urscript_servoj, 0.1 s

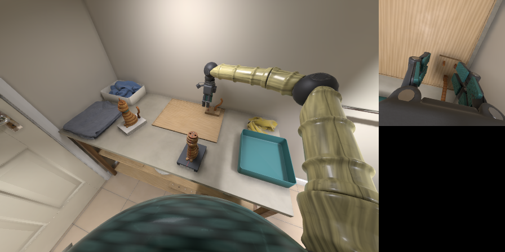R joints 99 24 73 75 102 80 -24, 893 -70 111, -1 0 -100, 96 -29 -1, 61. Torso joints 608. Base. Head 4 46. Camera 131 5 656, 69 5 -73, 7 -100 0
servoj([1.7277, 0.4191, 1.2786, 1.3059, 1.7815, 1.3968, -0.4267])
rq_move(116)
set_torso([0.608])
set_base([0.000, 0.000, 0.0000])
set_head([0.0706, 0.8108])

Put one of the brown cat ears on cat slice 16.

servoj([1.7069, 0.4083, 1.2673, 1.2844, 1.7627, 1.3730, -0.4572])
